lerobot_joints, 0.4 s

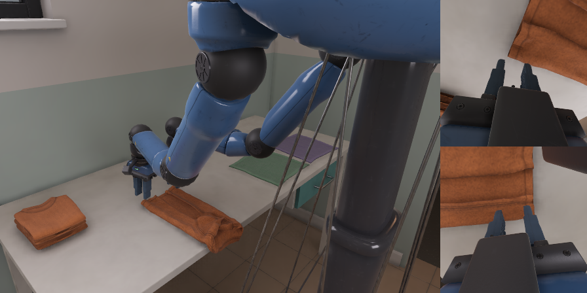R joints -17 27 69 3 -94 -79, 579 -57 862, 2 5 -100, 99 10 2, 34. L joints -17 32 61 -3 -92 -61, 603 72 860, 2 4 -100, -98 -22 -3, 30. Torso joints 732. Base. Camera -268 624 1484, 61 -68 -40, -74 -68 2
{"right_j1.pos": -16.6, "right_j2.pos": 26.7, "right_j3.pos": 69.3, "right_j4.pos": 2.6, "right_j5.pos": -94.0, "right_j6.pos": -78.9, "right_grip.pos": 36, "left_j1.pos": -16.6, "left_j2.pos": 31.6, "left_j3.pos": 61.0, "left_j4.pos": -2.9, "left_j5.pos": -92.0, "left_j6.pos": -60.8, "left_grip.pos": 32, "t1.pos": 731.9, "forward.pos": 0.0, "left.pos": 0.0, "turn_left.pos": 0.0}

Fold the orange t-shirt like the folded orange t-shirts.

{"right_j1.pos": -16.3, "right_j2.pos": 34.5, "right_j3.pos": 55.5, "right_j4.pos": 0.3, "right_j5.pos": -90.0, "right_j6.pos": -75.2, "right_grip.pos": 36, "left_j1.pos": -16.4, "left_j2.pos": 33.8, "left_j3.pos": 56.8, "left_j4.pos": 0.0, "left_j5.pos": -90.6, "left_j6.pos": -72.3, "left_grip.pos": 36, "t1.pos": 731.9, "forward.pos": 0.1, "left.pos": 0.2, "turn_left.pos": 0.0}
